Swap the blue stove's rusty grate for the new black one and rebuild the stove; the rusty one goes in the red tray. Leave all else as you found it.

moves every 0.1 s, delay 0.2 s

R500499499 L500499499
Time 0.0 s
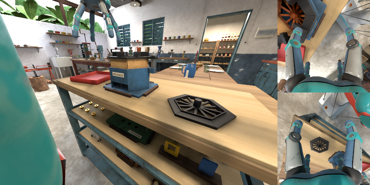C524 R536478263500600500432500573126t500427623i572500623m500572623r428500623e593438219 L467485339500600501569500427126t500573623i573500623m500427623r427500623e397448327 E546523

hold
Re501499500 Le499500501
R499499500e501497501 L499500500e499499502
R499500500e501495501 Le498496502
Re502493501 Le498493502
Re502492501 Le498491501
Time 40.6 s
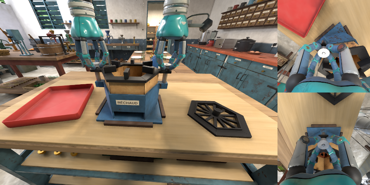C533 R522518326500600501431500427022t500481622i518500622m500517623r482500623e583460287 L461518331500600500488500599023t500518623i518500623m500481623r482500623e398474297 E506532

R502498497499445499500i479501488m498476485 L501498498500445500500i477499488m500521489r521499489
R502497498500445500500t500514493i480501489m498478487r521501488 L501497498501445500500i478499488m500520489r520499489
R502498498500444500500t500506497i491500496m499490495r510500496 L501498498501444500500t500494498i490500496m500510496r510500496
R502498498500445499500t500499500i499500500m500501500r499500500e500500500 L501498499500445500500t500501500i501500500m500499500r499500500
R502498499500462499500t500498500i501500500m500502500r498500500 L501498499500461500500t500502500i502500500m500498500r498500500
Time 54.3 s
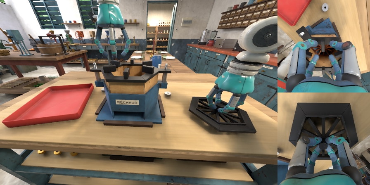C533 R570550311500600500469500405014t500484621i514500621m500512621r486500621e622474265 L477510339500600500480500598045t500529623i530500623m500471623r470500623e416467302 E506532

R499492499
hold
hold
hold
hold
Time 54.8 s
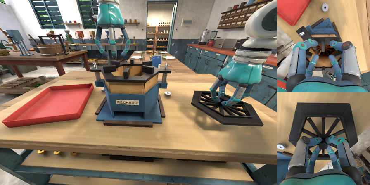C533 R570544311499600500469500405014t500484621i514500621m500512620r486500621e623471265 L477510339500600500480500598045t500529623i530500623m500471623r470500623e416467302 E506532

R500488507
R501483517
R501487531e485498514 L499498499
R501498541e479503518
R502507546e472509523
R502515543e471515520
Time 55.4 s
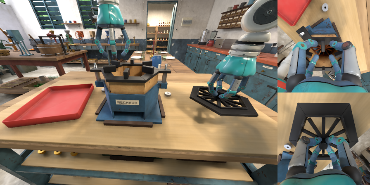C533 R570541319499600500469500405014t500484621i514500621m500512620r486500621e620471268 L477510339500600500480500598045t500529623i530500623m500471623r470500623e416467302 E506532

R502520534e473518516
R501522522e477517512
R500520510e485514507
R500513503501500499500e492509504
R500505499e497505502
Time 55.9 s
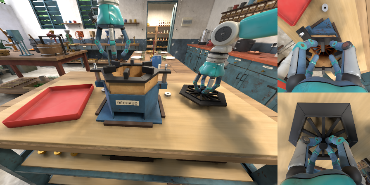C533 R571552340499600500469499405014t500484621i514500621m500512620r486500621e605479278 L477511339500600500480500598045t500529623i530500623m500471623r470500623e415467302 E506532

Re500501500
hold
hold
hold
hold
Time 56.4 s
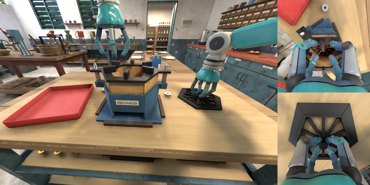C533 R571556341500600500469500405014t500484621i514500621m500512620r486500621e603482278 L477510339500600500480500598045t500529623i530500623m500471623r470500623e415467302 E506532

hold
R499494498
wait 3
R500498499t500514492i479500487m500481488r521500487
Rt500499500i499500500m500499500r501500500
Rt500498500i501500500m500501500r499500500
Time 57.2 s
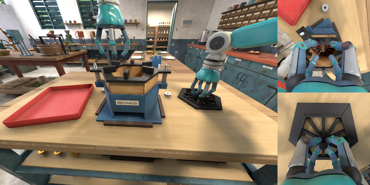C533 R571556341500600500469500405014t500484621i514500621m500512620r486500621e603482278 L477511339500600500480500598045t500529623i530500623m500471623r470500623e415467302 E506532

Rt500498500i502500500m500502500r498500500
Rt500497499i503500499m500503499r497500499
hold
Rt500498500m500502500
Rt500499501i504500501m500505501r496500501
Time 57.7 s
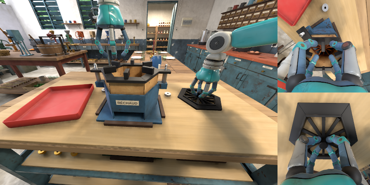C532 R571556341500600500469500405021t500480621i518500622m500516621r483500621e603482279 L477511339500600500480500598045t500529623i530500623m500471623r470500623e416467302 E506532

R500492499t500494502i508500502m500510502r491500502
R500480499t500493502i509500502m500510502r491500502
R497466498500504500500m500509501r492500501
R491456495500510500500m500505501e505475501
R482452493500515500500t500498500
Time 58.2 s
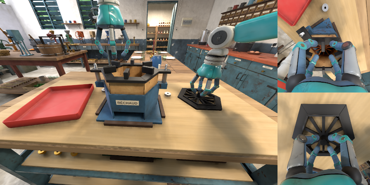C533 R571551341500600500468500405037t500474623i525500623m500525622r475500623e604480278 L477511339500600500480500598045t500529623i530500623m500471623r470500623e416467302 E506532

R472454490500518500500
R466459487500518500500i501500500m500501500
R462463486500518500500
R459466485500519500500
R457468484500519500500e482481507
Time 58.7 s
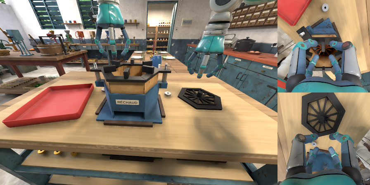C532 R558527336500600500442500419043t500471623i528500623m500528623r472500623e604467279 L477510339500600500480500598045t500529623i530500623m500471623r470500623e416467302 E506532

R456470484500519500500e478482508
R455472484500519500500e475484508
R454476483500518501500e473487508
R453477483500519501500e471487507
R452480483500519500500e467487506
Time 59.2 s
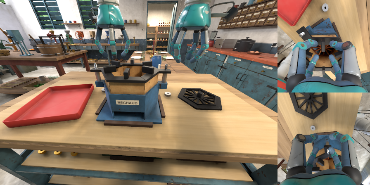C532 R534511328500600501417501444044t500471623i528500623m500529623r472500623e593458284 L477510339500600500480500598045t500529623i530500623m500471623r470500623e416467303 E506532

R451485482500519500500e463489506
R457496484500517500500
R470511488500513501500
R484517493500509501500
R493510497
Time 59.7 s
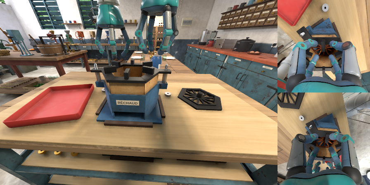C532 R509506319500600500403500474044t500471623i528500623m500529623r472500623e576452287 L477510339500600500480500598045t500529623i530500623m500471623r470500623e416467303 E506532

R498502499
hold
R500499499
hold
hold
hold
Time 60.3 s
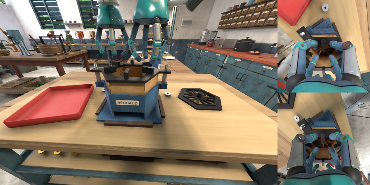C532 R506510318500600500402500480044t500471623i528500623m500529623r472500623e572455288 L477511339500600500480500598045t500529623i530500623m500471623r470500623e416467302 E506532

hold
R500499499
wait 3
R499511500500501500500 L502510497t500498499i496500499m500503499r503500499
R498522501t500504500i496500500m500496500r503500500 L503520496500499500500t500491497i487500496m500512496r513500496
R499523501t500505499i492500498m500492498r507500499 L502522497t500496500i495500500m500504500r504500500
R500517500t500518493i473500488m500474488r526500489 L500516499i499500501m500501501
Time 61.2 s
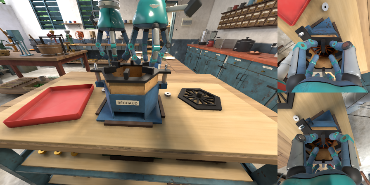C532 R506514319500600500402500480044t500471623i528500623m500529623r472500623e572456288 L478514338500600500479500598043t500529623i528500623m500472622r471500622e416468303 E506532

R500509499t500504499i493500498m500493498r506500498 L500508499t500488495i482500492m500518492r518500492
Rt500515493i479500489m500479489r521500489 Lt500500501i501500501m500499501r499500501
Rt500492504i512500505m500512505r490500504 Lt500495498i491500497m500508497r508500497
Rt500499501i500500501m500501502r501500501 Lt500503504i508500504m500492504r491500504
Rt500514493i479500487m500480488r522500487 Lt500501503
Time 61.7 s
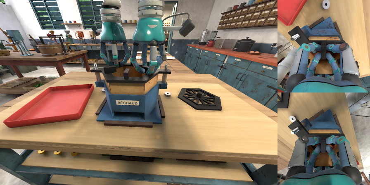C532 R506520319500600500402500481017t500484619i514500619m500514618r484500619e572461289 L478520338500600500479500598022t500518620i517500620m500483620r483500620e416472303 E506532

Rt500529479i460500464m500460465r540500465 Lt500501503
Rt500529477i461500462m500461462r539500462 L500500499t500498501
R500499499i462500461r539500461 Lt500497501i503500501
Rt500528476i461500459m500461459r540500459
Lt500496500
Lt500496500
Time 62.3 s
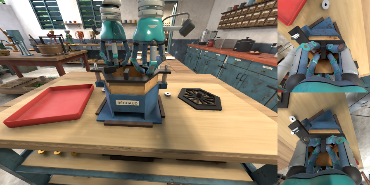C532 R506520319499600500402499481014t500486619i514500619m500514619r485500620e572461289 L478519338500600501479499598027t500516623i522500623m500476623r476500623e416472302 E506532

Lt500496500
Lt500494497i490500496m500511496r511500496
Lt500479485i468500480m500533480r532500481
Lt500469472i456500460m500545460r544500461
Lt500467468i458500457m500541458r538500462
Lt500468469r535500465
Lt500469470m500541457r536500464
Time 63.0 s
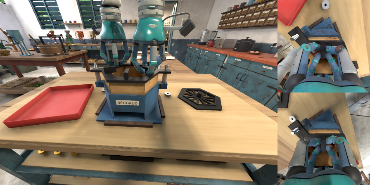C532 R506520319499600500402499481014t500486619i514500620m500514620r485500620e572461289 L478519339500600501479499598014t500511621i517500621m500483621r487500618e416472302 E506532

hold
R500498499 L500499498
R500493499 L500494498
R500487499 L500488498
R500480499 L500480498
R500476499e499483498 L500475498
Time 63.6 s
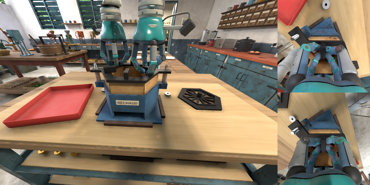C533 R506520319499600500402499481014t500486619i514500620m500514620r485500620e572461288 L478519338499600499479501598013t500510621i517500621m500483621r488500618e416471302 E506532

R500476499e498483498 L500475498
R500479499e498490499 L500477499
R500486499 L500485499
R500492499
hold
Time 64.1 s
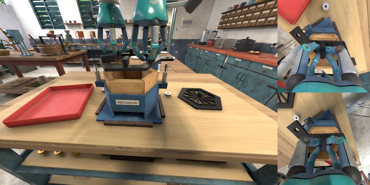C533 R506510319499600500402499480013t500487619i513500620m500514620r485500620e572454288 L478509338500600500478500598013t500510620i517500621m500483621r488500618e416466302 E506532

hold
R506489496500498499500 L505489493500499500500
R514481492500496499500 L511481488500496500500
R525480486500494500500 L522479479501494501500
R534484481500492500500 L530483472501493501500
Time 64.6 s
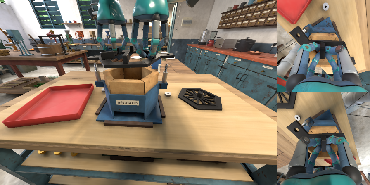C533 R507508319500600500402500479013t500487619i513500620m500514620r485500620e573453287 L479507338500600500478500597013t500510620i517500621m500483621r488500618e417465302 E506532

R540488478500491500500 L535488468500492500500e521486501
R542492477500491500500 L537492467500491500500e523485500
R542497477500491499500 L538497466500491500500
R543501477500490499500e542500481 L538501466500491500500
R542505477500490500500e542501478 L538505466500491500500
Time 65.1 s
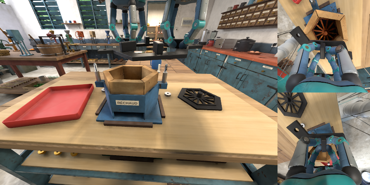C533 R525501309499600500406500466013t500487619i513500620m500514620r485500620e593450282 L494501324500600500463500593013t500510620i517500621m500483621r488500618e426459303 E506532

R540509478499491500500e540505477 L537509467500491500500
R539514479500491499500e537507476 L535514468500491500500
R537519480500490499500e535510475 L533518469501491500500
R533526482500490500500i461500457m500461457e530513476 L530524471501491500500
R529530485500490500500 L527530474500491500500t500471472i458500455
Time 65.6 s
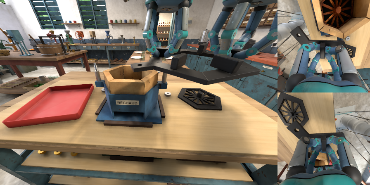C533 R547507298500600501414500449013t500487618i514500620m500514620r485500620e614452271 L515506307500600500447500585013t500509620i517500621m500483621r488500618e443460302 E506532

R524535488499490500500 L522536478500491500500
R517539492500491500500 L516539482500491500500
R510543496500491499500 L510542485500491500500e511531494
R505543500500491499500 L505543489500492500500
R502544501500493500500 L501544493500494499500
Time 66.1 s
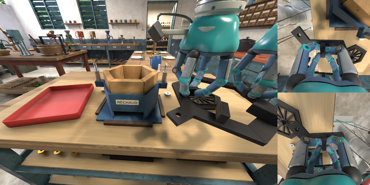C533 R562526291499600500425500434013t500487618i514500620m500514621r486500620e627461260 L529525294499600500433500574012t500509620i517500621m500483621r488500618e457470298 E506532

R500543500500496500500 L500543496500497499500
R500536499 L500535497
R499528499 L499528498
R499520499 L499520498
R500513499 L500512498
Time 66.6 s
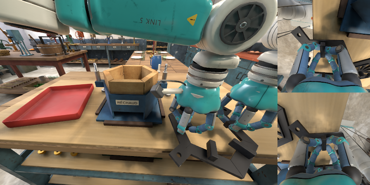C533 R564550292500600500432500427013t500487618i514500620m500514621r486500620e626475261 L530550291500600500425500567012t500509620i517500621m500483621r488500618e459485295 E506532

R500505499 L500504498
R500503498
hold
hold
R500501499 L500500498
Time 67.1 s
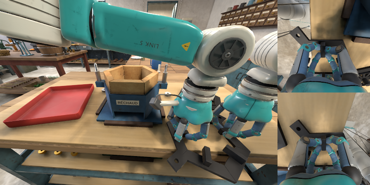C532 R564557292500600499432500427013t500487618i514500620m500514620r486500620e625479262 L530556291500600499425501566013t500509620i517500621m500483621r488500619e459489295 E506532

Rt500526478i461500458m500461458 L500501498t500471473i458500457r535500463
Rt500518487i468500472m500468472r532500473 Lt500479483i465500471m500534472r528500476
Rt500501499i491500494m500490494r509500494 L500500498t500500498i487500493m500512493r506500496
Rt500487504i511500502m500511502r489500502 Lt500516503i508500501m500492502r487500504
Rt500485505i515500503m500515503r486500503 Lt500519503i511500502m500488502r483500504
R500500498t500484505i517500504m500517504r483500504 Lt500519504i514500503m500486503r481500505
Rt500492502i511500502m500511502r490500502 L500499500501500500500t500509502i509500502m500491502r489500503
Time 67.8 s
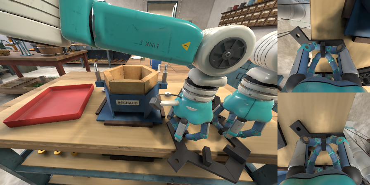C532 R564557292500600499432500427017t500484619i514500620m500515620r485500620e625479262 L530556291500600499425501567016t500513620i517500621m500483621r487500619e459489294 E506532

R500498499t500499501i503500501m500503501r497500501 Lt500502501i503500501m500497501r497500501
R500496499t500500499i501500500m500501500r499500500 L500497499t500500499i502500500m500498500r499500500
R500487499 L500486500i501500500m500499500
R500475500 L499474500
R498463502500498500500e502476501 L499461499500501500500
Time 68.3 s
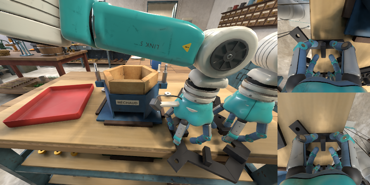C532 R564557292500600500432500427045t500471624i529500623m500529624r471500623e625479262 L530556291500600500426500567045t500529624i529500624m500471623r471500624e459489294 E506532

R494455504500495500500 L498453500500503500500
R487454509500494500500 L492450504500511500500
R481456515500493500500 L484452508500519501500
R475460520500493500500 L474457513500522501500
R471464523500493500500 L467464517499523500500
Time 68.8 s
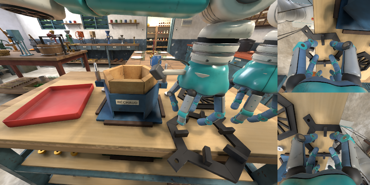C532 R561537294500600500436500423046t500470623i529500623m500530624r470500623e625468264 L529535292500600500431500572046t500530623i530500623m500471623r470500624e457477298 E506532

R468469525500494500500 L462471520499523500500
R467472526500494500500 L459475521500523500500
R466475527500493500500 L457480522500523500500
R464478528500493500500 L456484522500523501500
R462481529500493500500e457491520 L455488523500523501500
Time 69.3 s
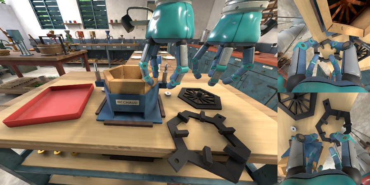C532 R545519307500600500446500416046t500470623i529500623m500530624r470500623e610461275 L511517301501600500468500595046t500530623i530500623m500470623r470500624e438467303 E506532

R463484529501493500500 L455491523500523500500
R462488530501494500500 L454496523500523500500
R462492530501494500500 L456501521500522501500
R462498530501493500500 L467510517500518501500
R464506529500493500500 L479518511500514500500
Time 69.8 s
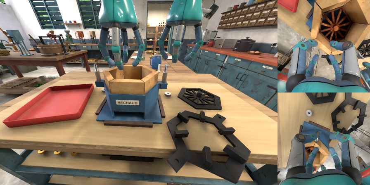C532 R525510324500600500458500409046t500470623i529500623m500530624r470500623e587457286 L486512315500600500510500599046t500530623i530500623m500470623r470500624e415464302 E506532

R475517521500495500500 L489514505500508500500
R487524511501497500500 L496505501
R495518504
R499507501 L501499498
hold
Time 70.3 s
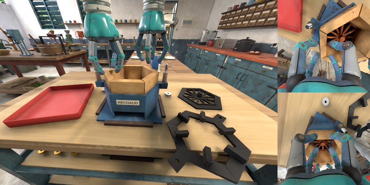C533 R509516336500600499468499405046t500470623i529500623m500530624r470500623e564463289 L475518320500600500531500595046t500530623i530500623m500470623r470500624e406468300 E506532

hold
hold
hold
hold
R499510499 L500510499
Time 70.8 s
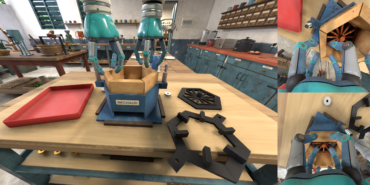C532 R509518337500600500468500405046t500470623i529500623m500530624r470500623e563464289 L475518320500600500531500595046t500530623i530500623m500470623r470500624e406468300 E506532

R499520499t500503501i496500500m500496500r504500500 L500521499t500497501i496500500m500504500r504500500
R499521500t500503499i494500498m500494498r506500498e499509499 L500521499t500497499i494500498m500506498r507500498
R499515500t500511497i483500494m500482494r517500494 L500515499t500489496i482500493m500518493r518500493
R500507499t500503499i496500499m500495499r504500499 L500508498t500497500i496500499m500504499r505500499
Rt500510497i487500495m500486495r513500495 Lt500490497i486500495m500513495r513500495
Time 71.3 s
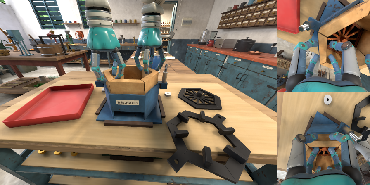C533 R509525337500600500468500405042t500472623i527500623m500527623r473500623e563467289 L475525320500600500531500595042t500528623i527500623m500473623r473500623e406472300 E506532

R500499499t500497502i505500503m500506503r494500503 Lt500490496i485500493m500515493r516500493
Rt500499501i500500501m500500501r499500502 Lt500487494i482500491m500518491r519500491
Rt500507498i488500496m500489496r510500497 Lt500484491i476500485m500525485r526500484
Rt500517492i476500487m500476487r523500488 Lt500484491i475500484m500526484r526500483
Rt500513494i480500490m500480490r519500490 Lr527500483
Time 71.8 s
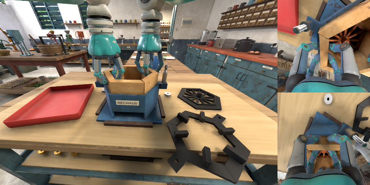C532 R509528337500600500468500405032t500476622i523500622m500522622r478500622e563468289 L475528320500600500531500595026t500520621i519500620m500481620r480500621e406473300 E506532

Rt500512494i480500489m500480489r518500490 Li474500484
hold
R500496499 L500498499
R500491499 L500493499
R500485500 L500486499
R500479499 L501478499
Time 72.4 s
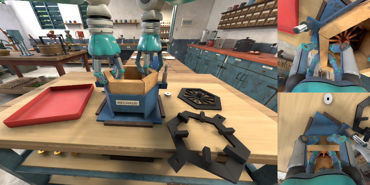C533 R509528337500600500468500405025t500480621i520500621m500519621r482500621e563468289 L475528320500600500531500595025t500519620i519500620m500481620r481500621e406473300 E506532

R500475498t500512493i479500488m500479488r519500489 L500474499
R500475498t500515492i476500486m500476486r522500487 L500475499
R500479499t500517491i473500483m500473483r525500484 L500479499
R500487499t500517490i472500481m500472481r526500482 L500487499
Rr526500483
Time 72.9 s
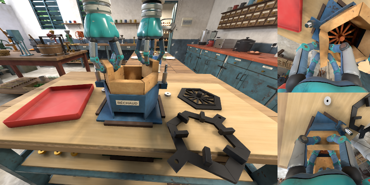C533 R508517337500600500468500405024t500480621i520500621m500518621r482500621e563463289 L475517320500600500531500595025t500519620i518500620m500481620r481500621e406468300 E506532

Ri472500482m500473482
hold
R500495499 L499496499
R500484499 L499486499
R501471499 L500473499500499500500
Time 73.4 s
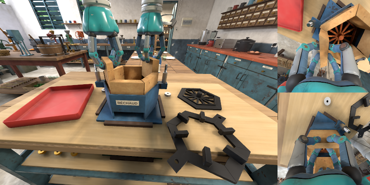C533 R508515337500600500468500405024t500481621i520500621m500518621r482500621e563462289 L475515320500600500531500595025t500519620i518500620m500481620r481500621e406466300 E506532

R504458498 L500460499500495500500t500485492i475499483m499526483r527499482
R510453496e506474497 L496456497500491500500i475499483m499526483r527499482
R527467492e528480497 L481470488500485500500i475499484m499526483r527499483
R545486488e550492496 L466491479500481500500i475499484m499526483r527499483
R553502486e558502494 L459508476500479500500i475499484m499526483r527499483
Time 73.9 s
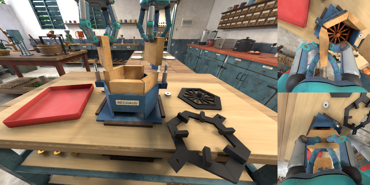C533 R512497336500600500468500405024t500481621i520500621m500518621r482500621e564453288 L474499319500600500522500598025t500519620i518500620m500481620r480500621e406458300 E506532

R553509486e556507490 L460518476500479500500i475498484m499526483r527498483
R552513487t500516491i472501481m501472481r526501483e550508488 L460522477500480500500i475498484m499526483r527498483
R551515487e549508483 L461524477500480500500t500486493i475498484m499526483r527498483
R551516487i472501481m501472481r526501483e546510481 L462526477500479500500i475498484m499526483r527498483
R551518487i472501481m501472481r526501483e543511479 L464528478500479500500i475498484m499526483r527498482
